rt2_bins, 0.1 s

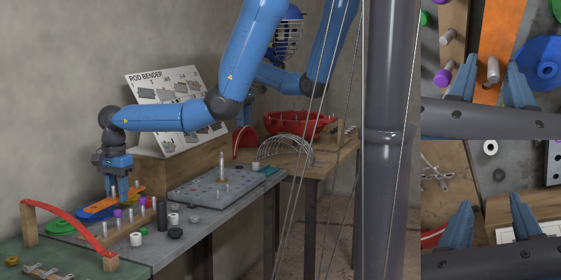R 503 -288 181, 0 -1 -100, -10 99 -1, 48. L 507 369 82, 0 0 -100, 99 10 0, 36. Base. Camera -472 1233 546, 58 -78 -23, -80 -59 -2

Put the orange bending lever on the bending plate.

0 128 128 128 128 128 128 125 123 112 137 128 128 128 255 128 128 128
